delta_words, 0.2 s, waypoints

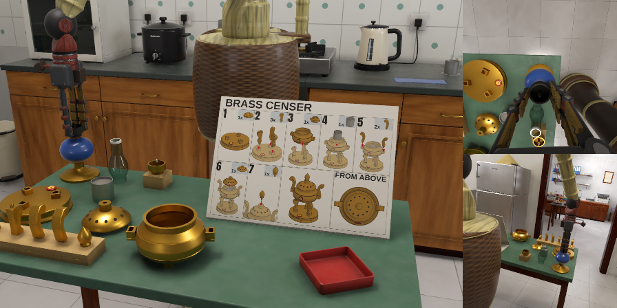R -444 399 1286, 0 100 0, 21 0 98, 46. Camera 551, 0 35 94, 100 0 0

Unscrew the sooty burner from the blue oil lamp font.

R right 0 ccw 28 close 8
